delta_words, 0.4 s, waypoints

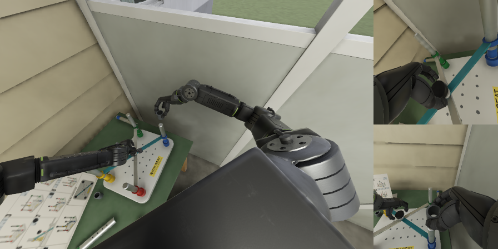R -131 470 387, -43 78 -45, -72 0 69, 27, tips 13 17 104, 20 55 106, 5 57 105, -8 36 47, -18 35 43. L -295 639 270, 1 100 1, 40 1 -91, 48, tips 13 -9 104, 20 -70 105, 5 -70 105, -9 -34 55, -18 -33 50. Base. Camera 833, 0 82 57, 100 0 0

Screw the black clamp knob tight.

R right 0 close 15t501514497i498494499m500493497r500500500l501499501 L down 1 near 4 tipnear 1 ccw 29 close 14t500493500i500508500m500508500r500500500l500500500 B500500500
